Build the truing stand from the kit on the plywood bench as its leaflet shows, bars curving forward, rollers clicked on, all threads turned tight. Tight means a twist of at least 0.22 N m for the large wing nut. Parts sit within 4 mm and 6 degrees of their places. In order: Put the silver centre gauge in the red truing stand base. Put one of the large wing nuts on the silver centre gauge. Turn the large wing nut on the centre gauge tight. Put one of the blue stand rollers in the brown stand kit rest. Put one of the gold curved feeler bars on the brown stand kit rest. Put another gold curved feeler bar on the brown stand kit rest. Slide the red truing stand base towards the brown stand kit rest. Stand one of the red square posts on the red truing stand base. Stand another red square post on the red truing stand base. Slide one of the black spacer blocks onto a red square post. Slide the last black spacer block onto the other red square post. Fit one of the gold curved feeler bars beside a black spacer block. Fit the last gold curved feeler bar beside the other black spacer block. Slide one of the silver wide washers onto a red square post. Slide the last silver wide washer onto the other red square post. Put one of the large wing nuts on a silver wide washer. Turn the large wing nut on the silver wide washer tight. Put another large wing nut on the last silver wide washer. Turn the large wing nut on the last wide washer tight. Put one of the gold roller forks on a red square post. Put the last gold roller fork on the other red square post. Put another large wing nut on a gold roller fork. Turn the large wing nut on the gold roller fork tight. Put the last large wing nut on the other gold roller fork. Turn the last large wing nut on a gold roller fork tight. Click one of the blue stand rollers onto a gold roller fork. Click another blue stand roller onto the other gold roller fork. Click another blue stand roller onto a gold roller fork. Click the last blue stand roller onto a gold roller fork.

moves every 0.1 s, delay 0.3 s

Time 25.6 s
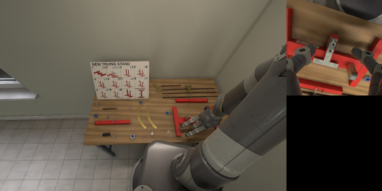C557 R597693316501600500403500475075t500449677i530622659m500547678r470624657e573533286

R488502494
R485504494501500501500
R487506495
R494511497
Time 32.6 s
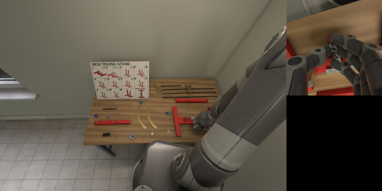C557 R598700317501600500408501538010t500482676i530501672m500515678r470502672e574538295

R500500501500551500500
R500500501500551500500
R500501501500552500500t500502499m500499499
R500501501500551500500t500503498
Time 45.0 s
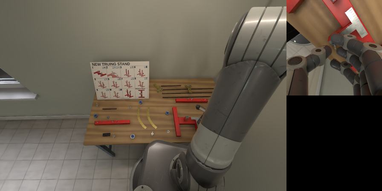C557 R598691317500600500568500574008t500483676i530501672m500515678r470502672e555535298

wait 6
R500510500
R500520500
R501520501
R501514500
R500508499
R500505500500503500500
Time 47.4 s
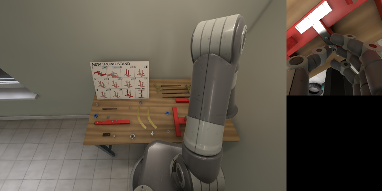C557 R598700316499600500572501431009t500484677i530501672m500516679r470502672e546547316

R501501498500552499500
R500501499499552499500e476521515
R500501499499552500500
R500501499500549500500t500499499m500498499
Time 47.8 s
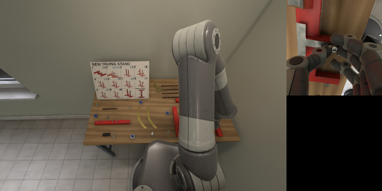C557 R597700316500600500502500400009t500484677i530501672m500516679r470502672e537553321

R499501499500535500500t500499498m500497499
R499501499500519500500t500499497m500495498
R500500499500508500500m500495498
Rt500502498m500495498
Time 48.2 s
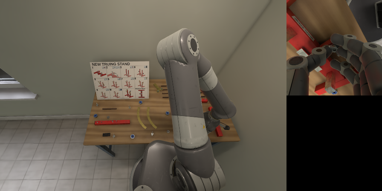C557 R597700316500600500435500424010t500483676i530501672m500516679r470502672e528561327

Rt500505500m500495498
hold
R500500500500497500500
R500499500500485500500t500502501m500500501
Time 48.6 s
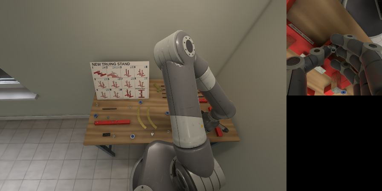C557 R597701316500600500427500432010t500481674i530501672m500514678r470502672e527563328

R501497500500473500500t500503501
R501490500500474500500t500504501m500501501
R500484500500482500500t500504500m500499500
R500482500500492500500t500501499
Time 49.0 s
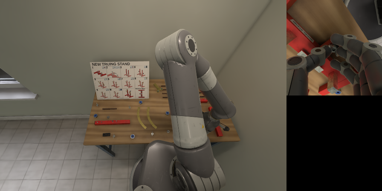C557 R597700316500600500439500421009t500482676i530501672m500515678r470502672e527562327

R500484500t500499499
R500490500t500498499m500500499
R500495500t500498500
hold
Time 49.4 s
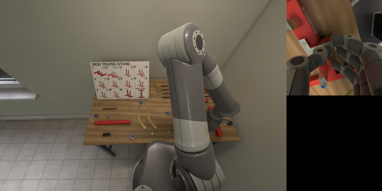C557 R598693316500600500458500409005t500486676i530501672m500515679r470502672e528555322

hold
R500500500
hold
hold
hold
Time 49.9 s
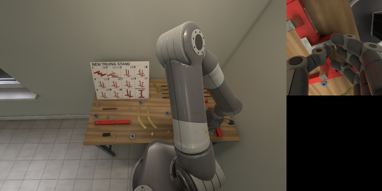C557 R598691316500600500457500410007t500484676i530501672m500515678r470502672e527553319

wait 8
R500502500500476500500
R500503499500452500500
R501503499500444501500
R501503500500444500500
R501503501500444500500
R500502500500444500500
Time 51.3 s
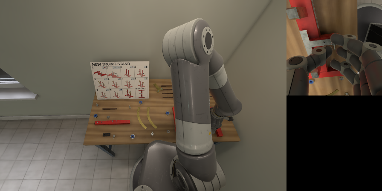C557 R598692316500600500492500400007t500484676i530501672m500515678r470502672e532549316

R501502500500445500500
R501503501500445500500
R500503501500444500500
R500503501500445500500
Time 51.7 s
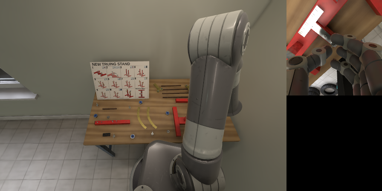C557 R598694316500600500571500429007t500484676i530501672m500515678r470502672e544542309

R500503501500445500500
R500503501500444500500
R500503501500445501500e518497490
R499504500500449501500
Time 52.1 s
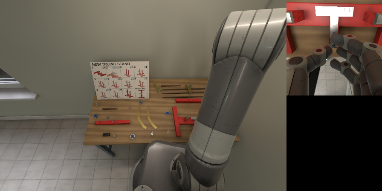C557 R598695317500600500600500506007t500484676i530501672m500515678r470502672e554538303

R499507500500468500500
R500510500
R500510500
R500506500500503501500t500499500
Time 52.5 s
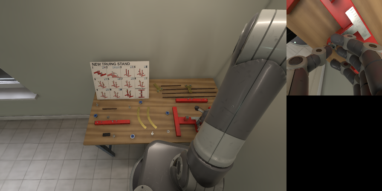C557 R598696317500600500562500578007t500484676i530501672m500515678r470502672e563537299

R500502500501513500500
R501502500501524500500
R501502500500529500500
R501501501500529500500t500501500m500499501
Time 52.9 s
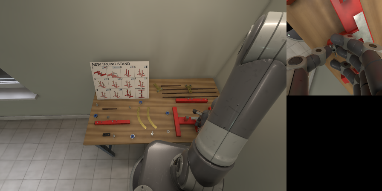C557 R598700317500600500556500583008t500483676i530501672m500515678r470502672e566538301

R500500501500523500500t500503500
R500500501500515500500t500504500m500498501
R500501501500508500500t500505499m500497500
Rt500506498m500497498
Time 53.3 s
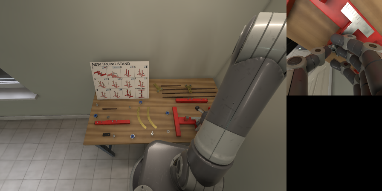C557 R598700317500600500583500556010t500482676i530501672m500515678r470502672e564539303

hold
hold
R501501501500519499500
R501500501500535499500e485505512
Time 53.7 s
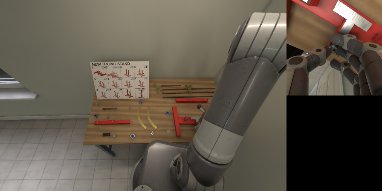C557 R598700317500600500590500544008t500483676i530501672m500515679r470502672e563540304

R501500501500531500500
R501501501500520500500
R502501501500510500500
hold
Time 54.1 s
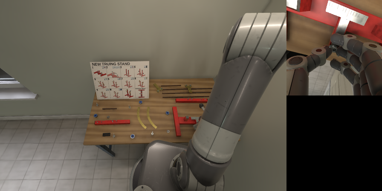C557 R598700317500600500598500520008t500484676i530501672m500515678r470502672e559541306

hold
R501500500500519499500
R501500500500535499500
R501501501500531500500
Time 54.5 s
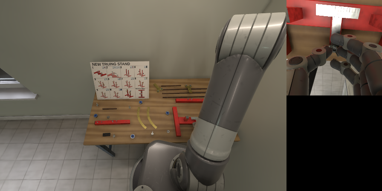C557 R598700317500600499600500502008t500484676i530501672m500516678r470502672e558542308

R502501500500520500500
R502500500500510500500
hold
hold
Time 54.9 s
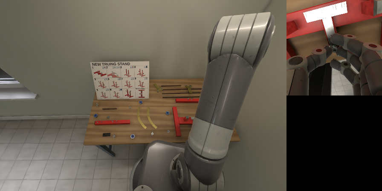C557 R598700316500600499595500467008t500484676i530501672m500516678r470502672e554543311

R501500500500485499500
R500497501500471499500
R500490500500474500500
R500484500500483500500t500498500m500499500
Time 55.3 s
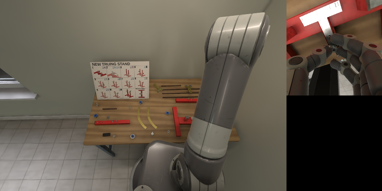C557 R598700316500600499591500459008t500484676i530501672m500515678r470502672e553543311

R500482500500492500500
R500484500
R500490500m500501500
R500495500500500501500
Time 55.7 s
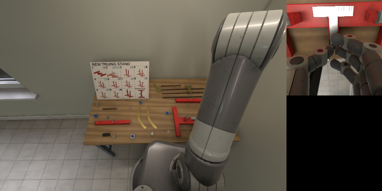C557 R598696317501600500600499494003t500487675i530501672m500513677r470502672e553539305

hold
R500500500500500500500
hold
hold
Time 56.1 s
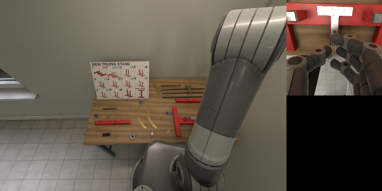C557 R598691317500600500600500496008t500483676i530501672m500514678r470502672e551537301

hold
hold
hold
hold
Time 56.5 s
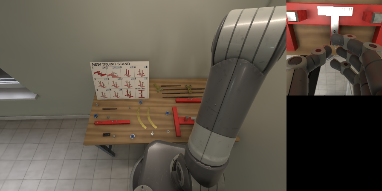C557 R598691317500600500600500496008t500483676i530501672m500514678r470502672e551537301

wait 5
R501510500
R502519500500501500500
R502519501
R500514500
R499509499
R500505500501504500500
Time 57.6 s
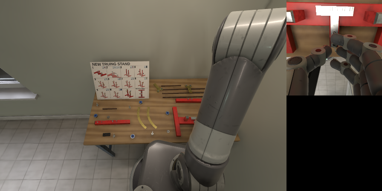C557 R598696317500600500600500495008t500483676i530501672m500514678r470502672e554539305

R500502500500523500500
R500501499500544500500t500501500e481509514
R500501500500554499500t500502501m500500501
R500501500500557499500t500503501
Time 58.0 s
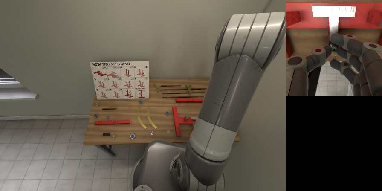C557 R598700317500600500600500493008t500483676i530501672m500515678r470502672e557541308

R500501500500557500500t500504500m500499501
R501501500500557500500t500505499m500497500
R500501500500557500500t500505498m500496499
R500501499500556500500t500504497m500495497
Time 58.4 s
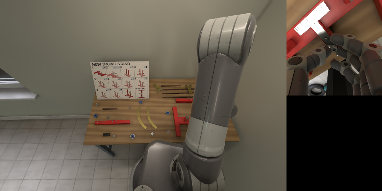C557 R598700316500600500568500427010t500483677i530501672m500516679r470502672e548546314

R500501499499555500500t500504496
R500501499499555500500
R499500500500554500500
R499500500500552500500
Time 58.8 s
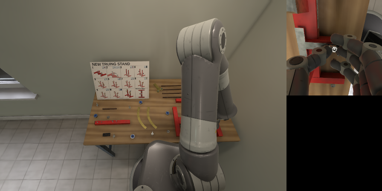C557 R598700316500600500490500401008t500484676i530501672m500516679r470502672e539552321

R500500500500539500500
R500500500500522500500
R499499500500509500500
hold
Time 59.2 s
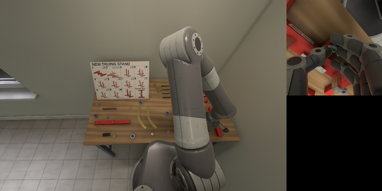C557 R597701317500600500420500440008t500483675i530501672m500515678r470502672e529561327

hold
R500499500500484500500
R501497500500471500500
R501490500500473500500t500500502m500500501
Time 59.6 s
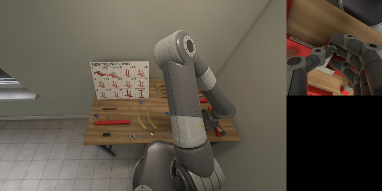C557 R597700317500600500410500457008t500483675i530501672m500515678r470502672e527563328

R501483500500482500500t500497503
R500482500500492500500
R500484500t500499501
R500490500
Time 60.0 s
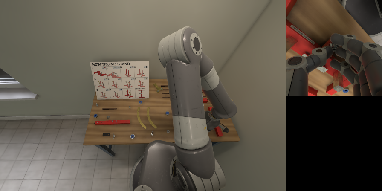C557 R597698317500600500427500432003t500486674i530501672m500513677r470502672e529558325

R500495500m500500499
hold
hold
hold
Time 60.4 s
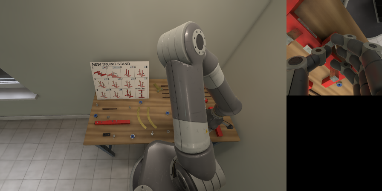C557 R598692317500600500432500427008t500483676i530501672m500515679r470502672e527553320

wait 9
R500501499500476500500
R500503498500452500500
R501503498500445500500
R501503499500445500500
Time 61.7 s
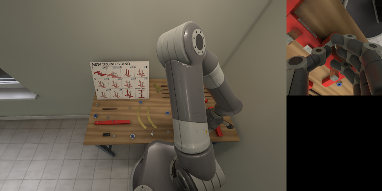C557 R598691317500600500432500427008t500483676i530501672m500514678r470502672e527553319

R500503501500445500500
R500503500500445500500
R501502500500445500500
R501502500501445500500
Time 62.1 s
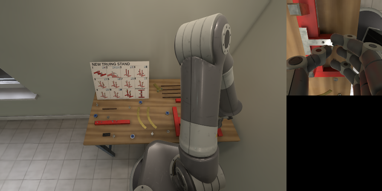C557 R598693316500600500503500400008t500483676i530501672m500514678r470502672e538545313

R501503501501445500500
R500503501500445500500
R500503501500445500500
R500503500500446500500
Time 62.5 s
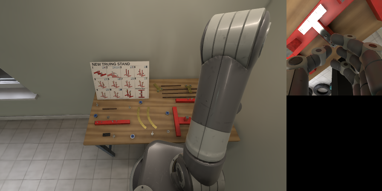C557 R598694316500600500577500436008t500483676i530501672m500514678r470502672e550539306

R500503500500446500500
R500504501500449500500
R500507501500469500500
R500510500500490501500
